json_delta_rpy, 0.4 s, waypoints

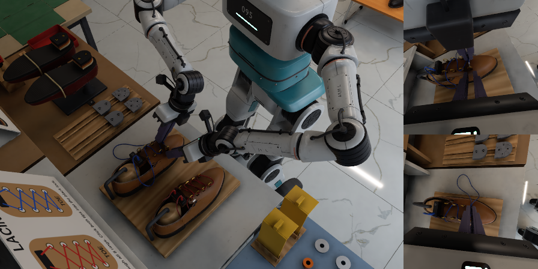R 507 33 104, 39 -19 -90, -91 -18 -36, 4. L 502 95 85, 39 -62 -68, -91 -18 -37, 15. Base. Camera 737 679 1071, -29 -49 -82, -82 57 -4

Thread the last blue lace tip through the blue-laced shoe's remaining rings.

{"right": {"position": {"x": 0.2, "y": 2.8, "z": -1.5}, "rotation": {"roll": 0.5, "pitch": 0.1, "yaw": 0.0}, "grip": 0.00}, "left": {"position": {"x": 0.2, "y": -1.1, "z": 0.9}, "rotation": {"roll": 0.0, "pitch": -0.1, "yaw": 0.1}}}
